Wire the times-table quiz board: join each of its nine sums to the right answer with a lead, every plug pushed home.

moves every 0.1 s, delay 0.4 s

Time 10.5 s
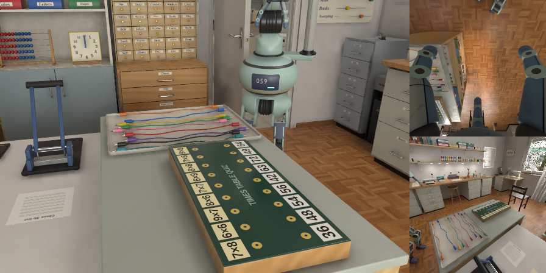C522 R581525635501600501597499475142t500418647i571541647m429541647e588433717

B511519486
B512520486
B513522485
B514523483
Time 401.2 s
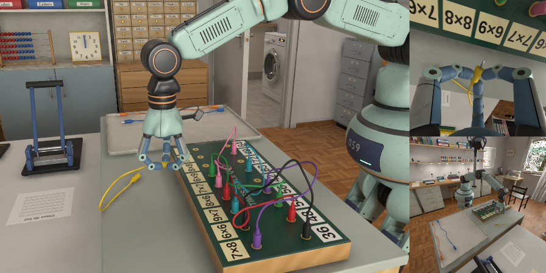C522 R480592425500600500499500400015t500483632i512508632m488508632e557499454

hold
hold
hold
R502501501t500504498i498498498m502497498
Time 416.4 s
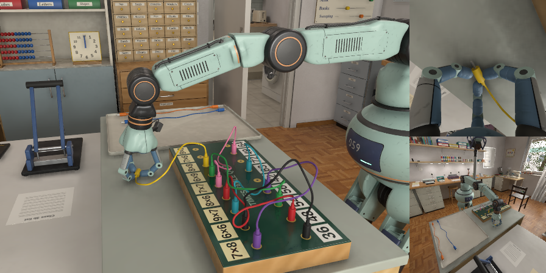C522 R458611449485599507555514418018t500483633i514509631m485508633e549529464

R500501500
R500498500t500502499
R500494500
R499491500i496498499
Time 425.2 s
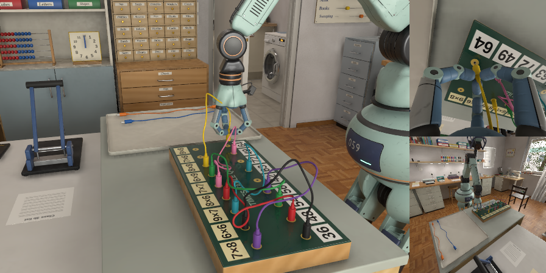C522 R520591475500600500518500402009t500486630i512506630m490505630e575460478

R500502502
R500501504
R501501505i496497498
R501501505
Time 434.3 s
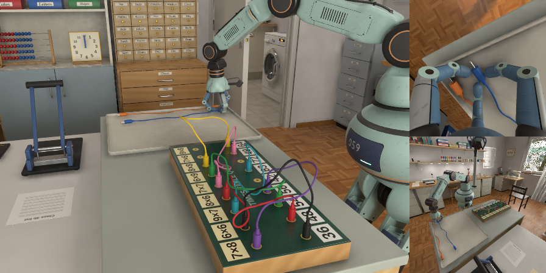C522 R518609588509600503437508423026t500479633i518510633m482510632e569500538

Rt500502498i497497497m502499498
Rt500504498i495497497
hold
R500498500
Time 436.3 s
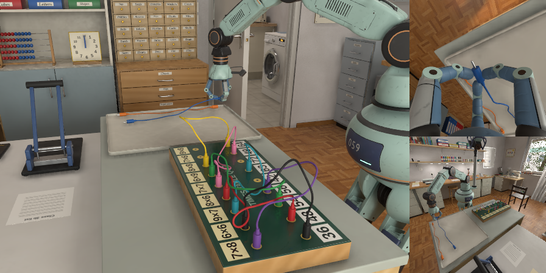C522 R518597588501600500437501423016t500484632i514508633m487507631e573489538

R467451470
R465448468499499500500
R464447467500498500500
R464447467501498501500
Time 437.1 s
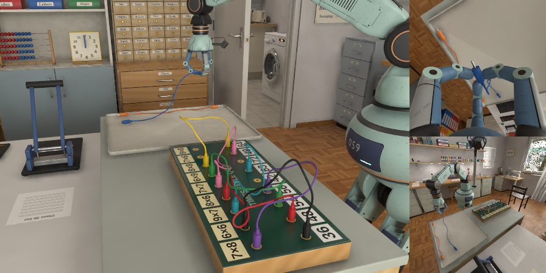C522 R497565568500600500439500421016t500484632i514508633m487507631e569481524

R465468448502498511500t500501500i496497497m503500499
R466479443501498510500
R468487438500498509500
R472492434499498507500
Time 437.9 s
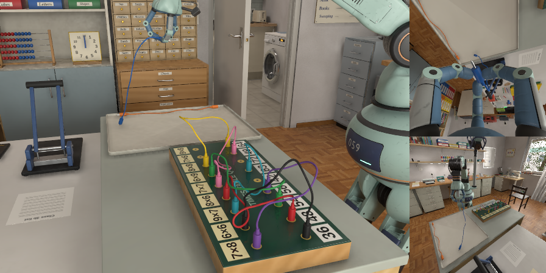C522 R466532527475597506444491418016t500484632i514508632m487507632e566473501

R512499434497498493500
R515500435497498494500
R516500435497498494500
R516500435498498495500
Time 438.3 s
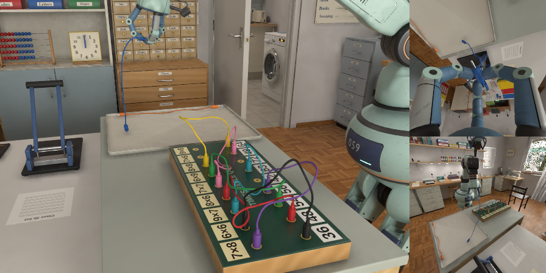C522 R460530502471596503447486417016t500484632i514508632m487507632e565472489

R515501435498498496500
R515508437498499496500
R514519443499499496500
R508539464500499494500
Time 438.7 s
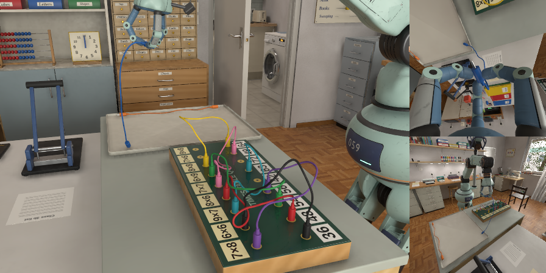C522 R465530472479598499448488415016t500484632i514508632m487507632e566471477

R502558485501499492500
R499568497502500491500
R499569500502500492500
R500567500
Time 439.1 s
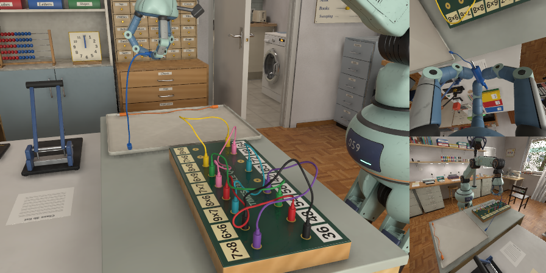C522 R474534441486599497449490414016t500484632i514508632m487507632e567472466

R500567500500500499500
R500563501
R500558501
R500549500
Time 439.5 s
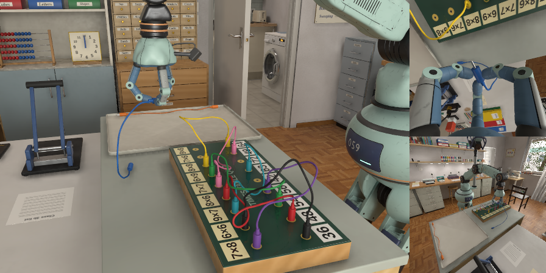C522 R475561437499600500449499414016t500484632i514508632m487507632e559487462

R500538500
R500528500
R500519500
R499511500
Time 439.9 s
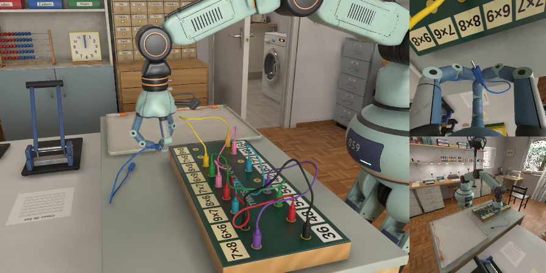C522 R475589438500600500449500414016t500483632i514508632m487507632e555498461

hold
hold
hold
R504501501t500504498i494495496m505499498
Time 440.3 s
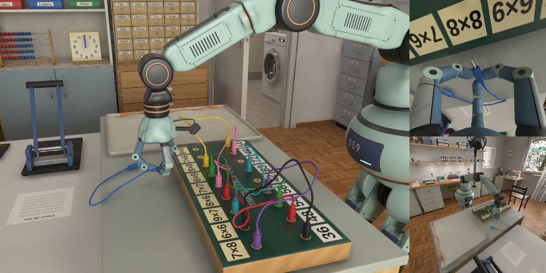C522 R475602438500600500449500414016t500483632i514508632m487507632e553506460

R507502501t500505497i493495495m506498497
R507503501
R507503502m505499497
R506502502
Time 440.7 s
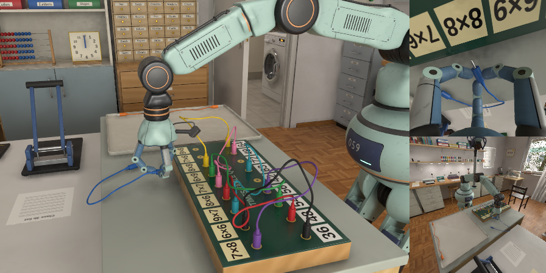C522 R475603438499600500449499414016t500483632i514508632m487507632e553506460

R506500501t500503498
R506498501
R505495501
R505494501
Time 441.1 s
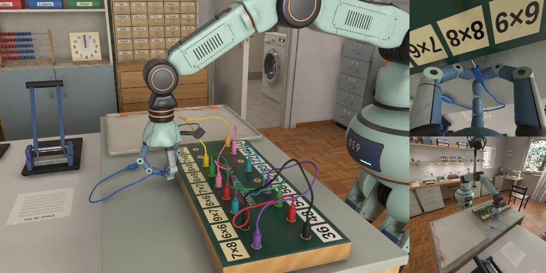C522 R478605438499600500449499414014t500485632i514508632m488506631e553503460

R504494501
R504494501
R505494501
R506494501i492495495m504498498
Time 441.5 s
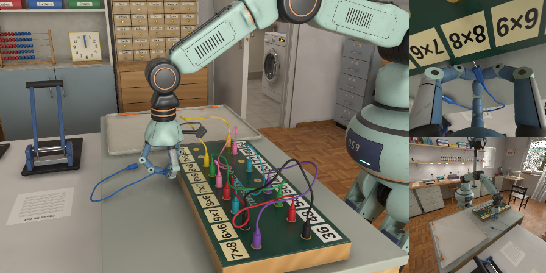C522 R479604439500600500450500414013t500486631i514508632m488506631e554500460

R506496501
R507496501
R507497501
Ri495497497m504500499
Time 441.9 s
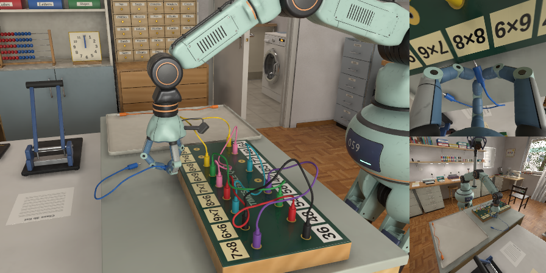C522 R480601439499600500449499414014t500485632i514509632m489506630e555497461

R501499500m504500498
R500500500t500501500m504499498
Rm504498497
Rt500502500i496499499m505496497
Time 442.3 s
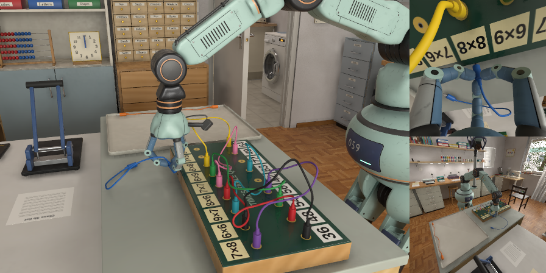C522 R483599440499600500449499414010t500487630i512506631m488505630e556494461

Rt500503499
Rm506496497
R496500499m505497497
R486499497
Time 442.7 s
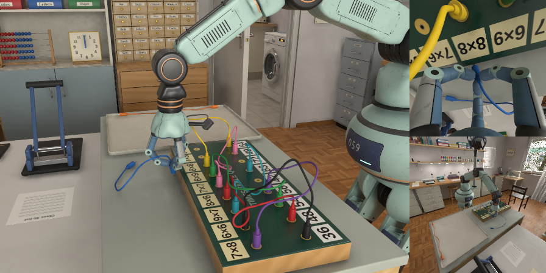C522 R483599440499600500449500414009t500487631i511506631m489506631e556493461

R478494494
R473486493m504497496
R477474494i495498497m505496495
R489460498i495497497
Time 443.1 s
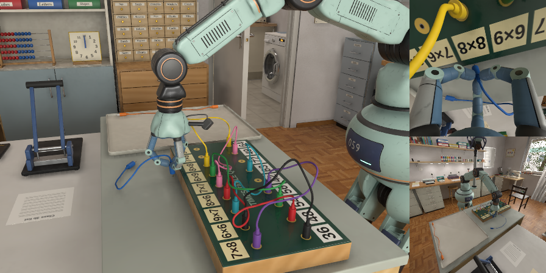C522 R482599440499600500449500414009t500487632i510506632m490505631e556494461

R505457505t500504498
R523471517
R535487527i494497496
R541495531i493496495m506496496
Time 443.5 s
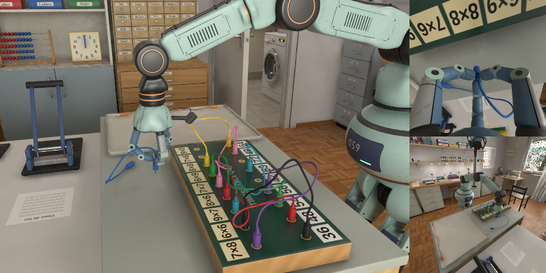C522 R472593437500600500449500414009t500487632i510507632m490505630e553505460

R541500531t500505497
R538505527t500506496i491494493m507497497
R531511522
R518517513t500507496
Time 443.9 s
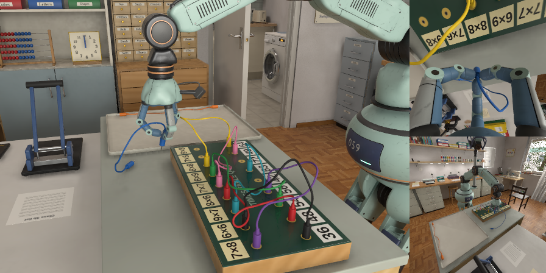C522 R480580443499600500449499414008t500487632i511507632m490504630e559485464

R507518506
R502511502501500498500
hold
R500500499500500500500
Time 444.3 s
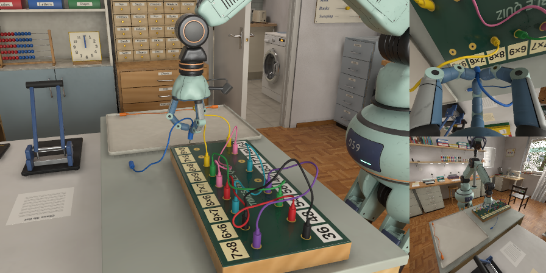C522 R496582455499600499449499414008t500487632i511506632m490505631e568470470

hold
R500500500
hold
hold
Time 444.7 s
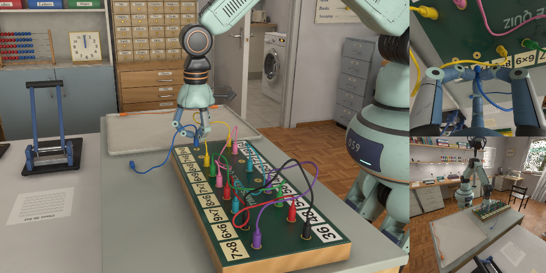C522 R498586457500600500449501414008t500487632i510506632m490505632e567471470

R507502501
R512505501
R510507500
R505508500
R502506500
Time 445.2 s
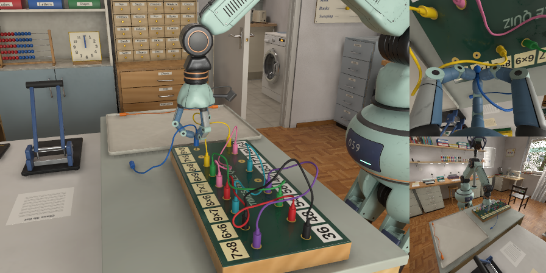C522 R498586457500600500449500414008t500487632i510506632m490505632e567471470

hold
hold
hold
R500503500
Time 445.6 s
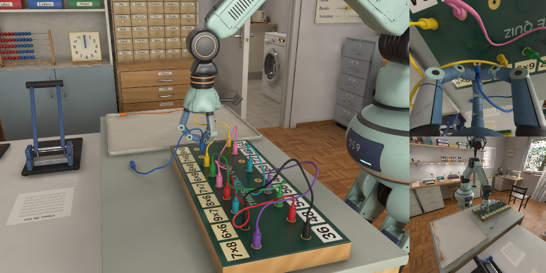C522 R501589457500600500449500414008t500487632i510506632m490505632e568470470

R499505500
R499505500
R499504500
R499504500
R499504500
R500503500
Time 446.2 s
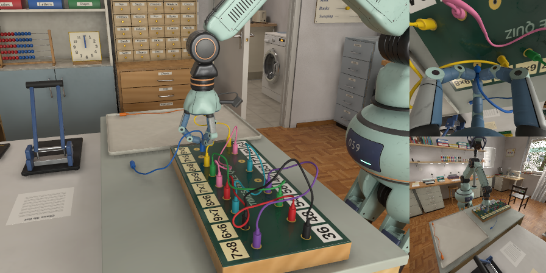C522 R501591457500600500449500414008t500487632i510506632m490505632e567471470

R500502500
R500502500
hold
hold
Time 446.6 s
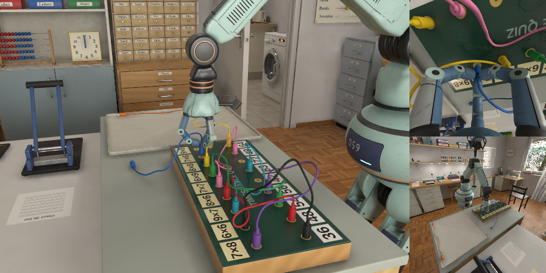C522 R501592457500600500449500414008t500487632i510506632m490505632e566472470

R500504500t500512492i485491488m514492489
R500507500t500518487i478487479m521488480
R500509500t500519486i476486477m523487478
R499509500t500519485i476486476
R500510499
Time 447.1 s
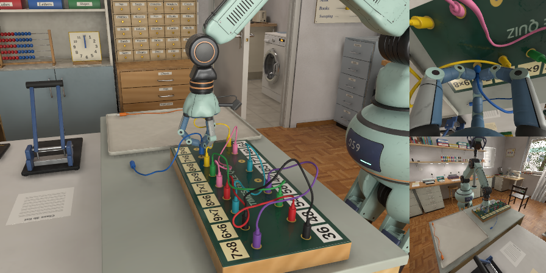C522 R501592457500600500449500414008t500487632i510506632m490505632e566472470

R500512499
R500513499
R500513499
R500513499
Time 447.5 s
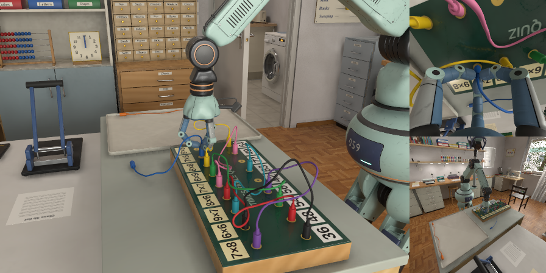C522 R501594458500600500449500414008t500487632i510506632m490506632e565473470

hold
R500509499
R500505499
R500502499
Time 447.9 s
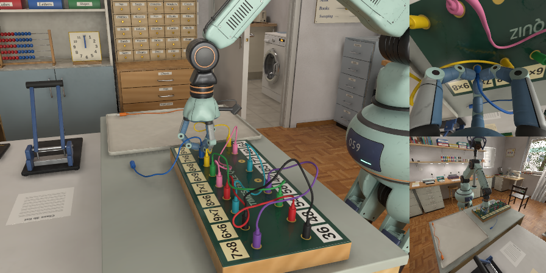C522 R501595458499600500449499414008t500487632i510506632m490506632e565474470

R500500499
R500500499500500500500
hold
Rt500519486i477487477m522487478
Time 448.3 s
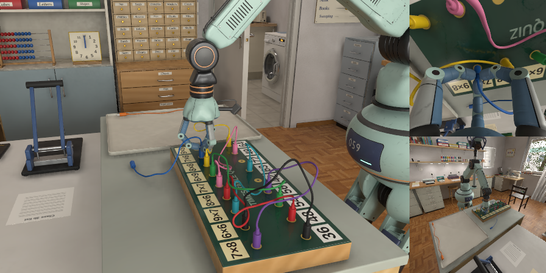C522 R501595458500600500449500414008t500487632i510506632m490506632e565474470

Rt500518487i478487479m521488480
Rt500517487
Rt500511491i484491486m515492487
Rt500500497i497498495m502499496
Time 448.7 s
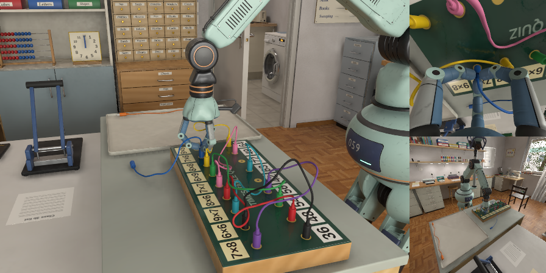C522 R501595458500600500449500414008t500488633i510506633m490506632e565474470

Rt500492500i507504499m492505500
Rt500491500i509506500m491506500
Rt500491501i511507501m490506501
Rt500496501i509506502m495503501
Rt500499500i506505501
R500500500i504504501
Rm501500500
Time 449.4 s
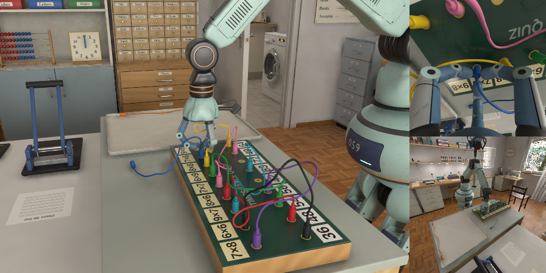C522 R501595457500600500449500414017t500482632i513507631m486508632e565474470

R500498500i501503501
R500492500t500501500i501502500m501499500
R500485499t500505498i494497497m506496497
R501475499t500509495i488493493m510493493
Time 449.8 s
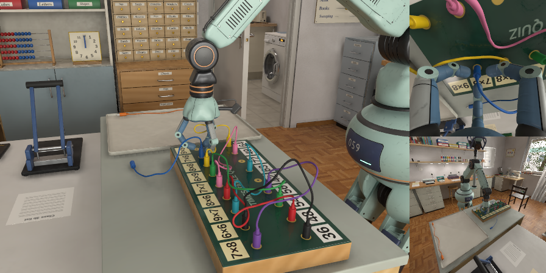C522 R501595457500600500449500414030t500478633i522512632m481511632e565474470

R501468500t500510494i486492491m513493491
R500464500t500496502i501501503m496503503
R500466500
R500472500
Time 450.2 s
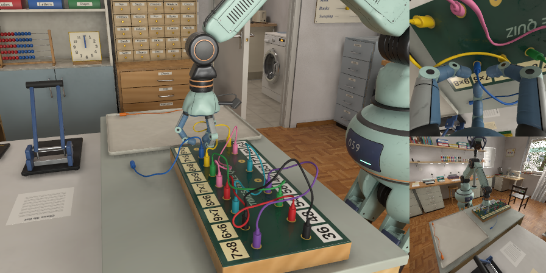C522 R501590457500600500449500414024t500481632i520511631m484509631e566472470

R500481500501500500500i504502502
R500490500
Rm499500500
hold
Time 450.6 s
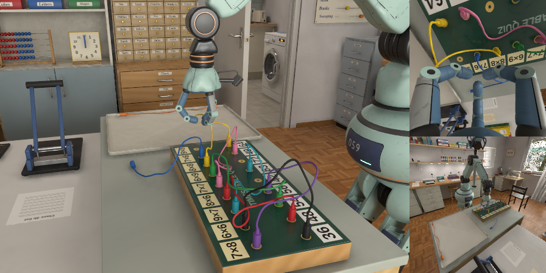C522 R501577457500600500449500414018t500482631i515509630m486508630e572464471

hold
R500500500
B500496500
B501488500
B502480499
B502474499
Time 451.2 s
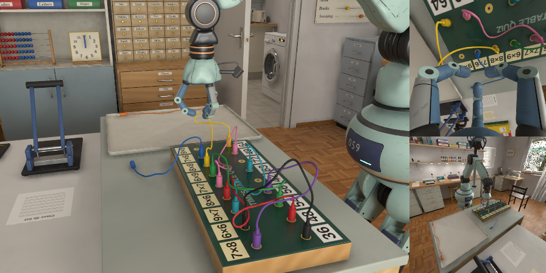C522 R501571457500600501449500414027t500478633i519511633m482511633e574462471

B502470499
B502469499
B502472499
B502477499
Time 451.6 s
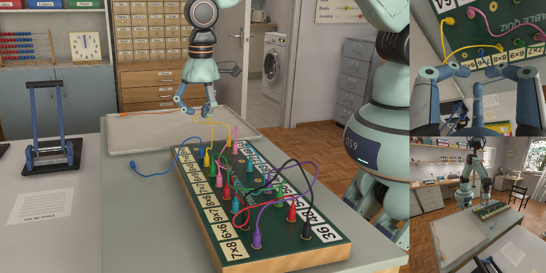C522 R500571461500600501449500414027t500478633i519511633m482511633e573462475

B501483500
B500491500
hold
hold
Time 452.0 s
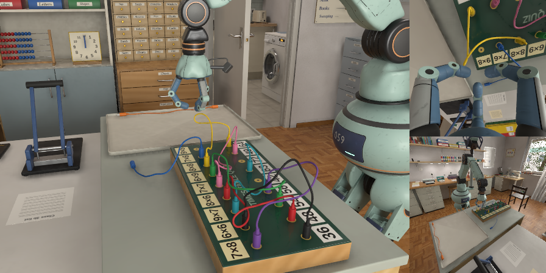C522 R495571475500600500449500414027t500478633i519511633m482511633e568462488

hold
hold
hold
hold
